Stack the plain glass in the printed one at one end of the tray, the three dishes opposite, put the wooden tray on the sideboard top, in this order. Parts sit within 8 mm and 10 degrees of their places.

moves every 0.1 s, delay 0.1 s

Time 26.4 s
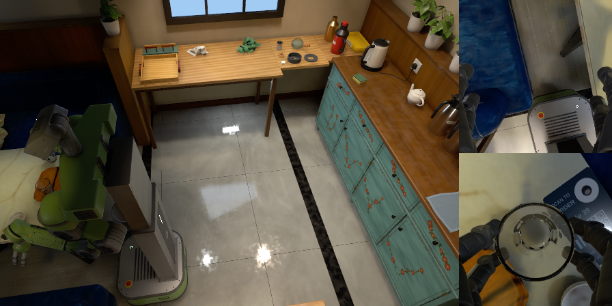C551 R205866553467593516543500590066t518458646i518540647m482539647r482460646e291801501 L254851387466594504512500599126t518574647i518426647m482426647r482574647e351810375

R511470463500497500500e517505480
R513471459500497500500
R513474457499496500500
R514476456499496500500
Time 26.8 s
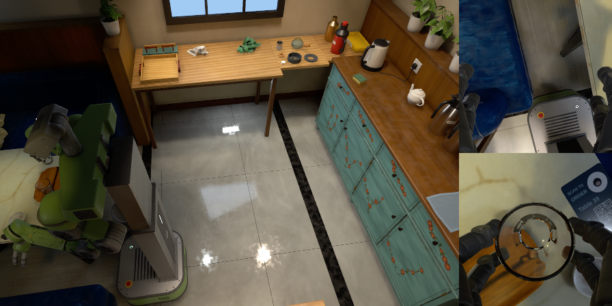C551 R209854539465593515540499592066t518458646i518540647m482539647r482460646e299802493 L254851386466594504512500599126t518574647i518426647m482426647r482574647e351810375

R513476456500496499500
R514477455500496499500
R514478454499496500500
R514480454499496500500e515501485 Le500499500
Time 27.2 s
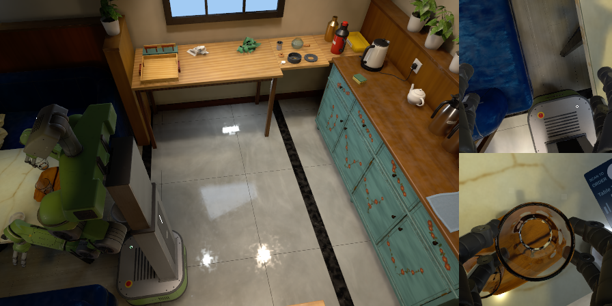C551 R215843517464593513533499594066t518458646i518540647m482539647r482460646e310802482 L254851386466594504512500599126t518574647i518426647m482426647r482574647e351810375

R514482454499496499500
R514487455499496499500
R512495461500497499500
R510504469500497500500
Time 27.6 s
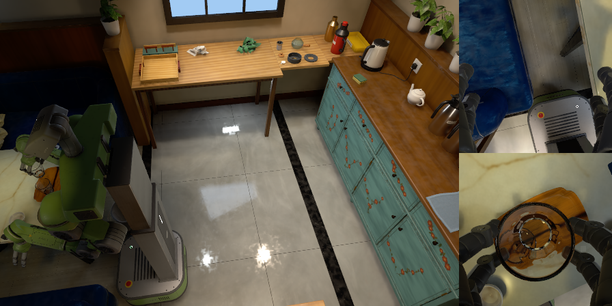C551 R221837498464593511528500596066t518458646i518540647m482539647r482460646e316802476 L255851386466594504512500599126t518574647i518426647m482426647r482574647e351809375

R506510481499498500500
R503512491
R502508497
hold
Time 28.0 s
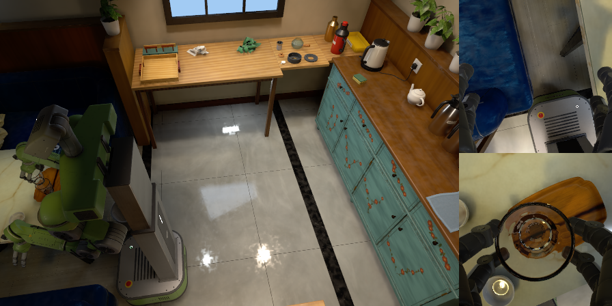C551 R223841491464593510526500596066t518458646i518540647m482539647r482460646e319803475 L255851386466594504512500599126t518574647i518426647m482426647r482574647e351809375

hold
hold
R501506500
R500514500
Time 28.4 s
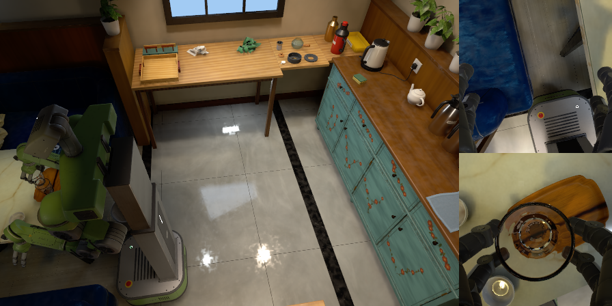C551 R223842491464593510526500596066t518458646i518540647m482539647r482460646e319804475 L255851386466594504512500599126t518574647i518426647m482426647r482574647e351809375

R500520500
R500521500
R502522500
R502520500
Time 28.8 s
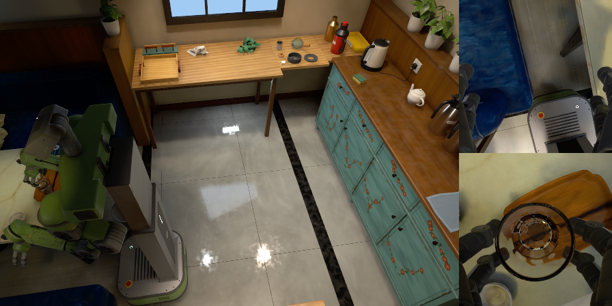C551 R222852491464593510526500597066t518458646i518540647m482539647r482460646e320807475 L254851386466594504512500599126t518574647i518426647m482426647r482574647e351809375

R502517500
R501513499
R501509499
R501505500
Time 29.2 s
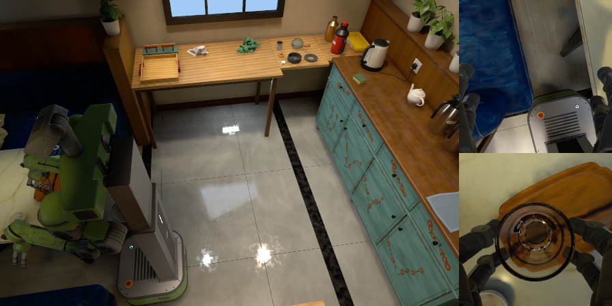C551 R223858491464593510526500596066t518458646i518540647m482539647r482461646e321809475 L255851386466594504512500599126t518574647i518426647m482426647r482574647e351809375

R501503500
R501502500
R501501499
hold
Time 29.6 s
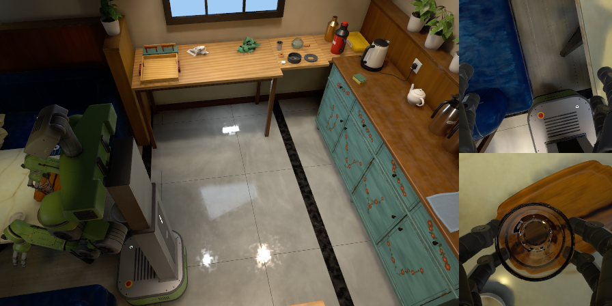C551 R223860491464593510526500596066t518458646i518540647m482539647r482461646e321810475 L254851386466594504512500599126t518574647i518426647m482426647r482574647e351809375

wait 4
R501499500
hold
hold
hold
R501500500t500507500i500489499m500489499r500511499
Rt500501500i500499500m500499500r500501500
Rt500499500i500501500m500501500r500499500
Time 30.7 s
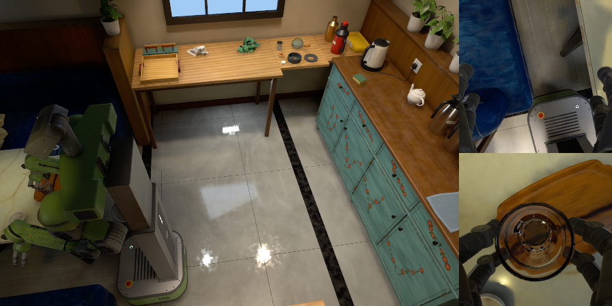C551 R222861491464593510526500596069t518457647i518542647m482540647r482459647e321810475 L255851386466594504512500599126t518574647i518426647m482426647r482574647e351809375

Rt500499500i500501500m500501500r500499500
Rt500498500i500502500m500502500r500498500
R501497500t500498500i500502500m500502500r500498500
R501491500t500492500i500508500m500510500r500490500
R501483500t500487500i500513500m500515500r500486500e497503500 Le500499500
R502470502500501499500t500491500
